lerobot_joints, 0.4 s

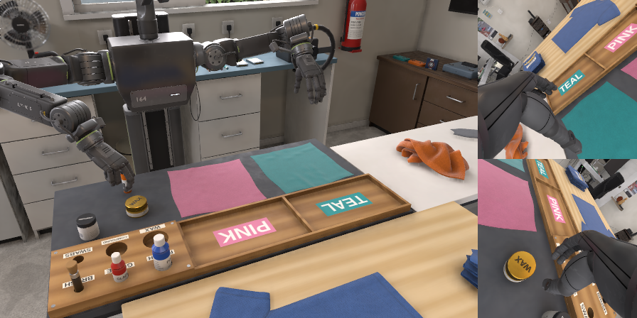R joints 109 60 -116 112 91 -41 6, 509 -186 109, 0 0 -100, 70 71 0, 33, tips 13 16 104, 20 62 105, 6 62 105, -8 33 56, -18 32 50. L joints 7 96 14 119 87 -73 32, 446 381 247, 0 0 -100, -100 0 0, 81, tips 13 10 103, 18 -89 104, 3 -90 105, -11 -90 102, -24 -88 86. Torso joints 639. Base. Camera 1345 -188 618, -81 32 -49, 37 93 -1
{"right_j1.pos": 109.2, "right_j2.pos": 60.0, "right_j3.pos": -116.0, "right_j4.pos": 112.4, "right_j5.pos": 91.2, "right_j6.pos": -40.9, "right_j7.pos": 6.2, "right_grip.pos": 41, "right_thumb_x.pos": 12.7, "right_thumb_y.pos": 16.5, "right_thumb_z.pos": 104.4, "right_index_x.pos": 19.6, "right_index_y.pos": 61.9, "right_index_z.pos": 105.0, "right_middle_x.pos": 5.7, "right_middle_y.pos": 62.4, "right_middle_z.pos": 105.4, "right_ring_x.pos": -8.0, "right_ring_y.pos": 33.5, "right_ring_z.pos": 55.5, "right_little_x.pos": -18.1, "right_little_y.pos": 32.3, "right_little_z.pos": 49.7, "left_j1.pos": 7.0, "left_j2.pos": 96.2, "left_j3.pos": 13.6, "left_j4.pos": 118.8, "left_j5.pos": 86.9, "left_j6.pos": -72.9, "left_j7.pos": 31.6, "left_grip.pos": 100, "left_thumb_x.pos": 12.6, "left_thumb_y.pos": 10.4, "left_thumb_z.pos": 103.3, "left_index_x.pos": 17.7, "left_index_y.pos": -89.0, "left_index_z.pos": 104.2, "left_middle_x.pos": 3.4, "left_middle_y.pos": -89.5, "left_middle_z.pos": 105.2, "left_ring_x.pos": -10.5, "left_ring_y.pos": -90.1, "left_ring_z.pos": 102.1, "left_little_x.pos": -23.7, "left_little_y.pos": -87.9, "left_little_z.pos": 85.7, "t1.pos": 639.0, "forward.pos": 0.0, "left.pos": 0.0, "turn_left.pos": 0.0}

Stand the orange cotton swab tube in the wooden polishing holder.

{"right_j1.pos": 109.3, "right_j2.pos": 69.6, "right_j3.pos": -115.4, "right_j4.pos": 127.8, "right_j5.pos": 97.6, "right_j6.pos": -43.8, "right_j7.pos": -11.2, "right_grip.pos": 41, "right_thumb_x.pos": 12.9, "right_thumb_y.pos": 16.8, "right_thumb_z.pos": 104.6, "right_index_x.pos": 19.6, "right_index_y.pos": 62.0, "right_index_z.pos": 104.9, "right_middle_x.pos": 5.6, "right_middle_y.pos": 62.6, "right_middle_z.pos": 105.5, "right_ring_x.pos": -8.0, "right_ring_y.pos": 33.5, "right_ring_z.pos": 55.2, "right_little_x.pos": -17.9, "right_little_y.pos": 32.5, "right_little_z.pos": 49.3, "left_j1.pos": 7.0, "left_j2.pos": 96.3, "left_j3.pos": 13.6, "left_j4.pos": 118.8, "left_j5.pos": 86.8, "left_j6.pos": -72.8, "left_j7.pos": 31.6, "left_grip.pos": 100, "left_thumb_x.pos": 12.6, "left_thumb_y.pos": 10.4, "left_thumb_z.pos": 103.3, "left_index_x.pos": 17.7, "left_index_y.pos": -89.0, "left_index_z.pos": 104.3, "left_middle_x.pos": 3.4, "left_middle_y.pos": -89.5, "left_middle_z.pos": 105.2, "left_ring_x.pos": -10.5, "left_ring_y.pos": -90.1, "left_ring_z.pos": 102.1, "left_little_x.pos": -23.7, "left_little_y.pos": -87.9, "left_little_z.pos": 85.7, "t1.pos": 639.1, "forward.pos": -0.2, "left.pos": -0.1, "turn_left.pos": 0.0}
